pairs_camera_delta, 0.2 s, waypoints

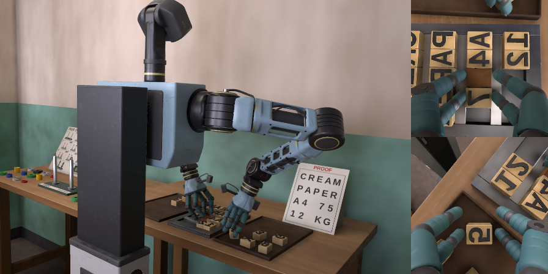R 82 305 1229, -44 89 10, -2 -12 99, 46, tips 19 -31 131, 19 31 131, -19 31 131, -19 -31 131. L -9 283 1360, 31 94 -12, -60 10 -80, 37, tips 19 27 131, 19 -26 131, -19 -27 131, -19 25 131. Base. Camera 484, 4 -99 -12

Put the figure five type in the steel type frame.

R: position x=+0 y=+0 z=+0 grip=-9 thumb thumb_x=+0 thumb_y=+5 thumb_z=+0 index index_x=+0 index_y=-5 index_z=+0 middle middle_x=+0 middle_y=-5 middle_z=+0 ring ring_x=+0 ring_y=+5 ring_z=+0 | L: position x=+0 y=+1 z=+0 rotation rx=+0.0 ry=+0.0 rz=-0.3 grip=+10 thumb thumb_x=+0 thumb_y=+5 thumb_z=+0 index index_x=+0 index_y=-5 index_z=+0 middle middle_x=+0 middle_y=+1 middle_z=+0 ring ring_x=+0 ring_y=+5 ring_z=+0 | base forward=+0 left=+0 turn_left=+0.0
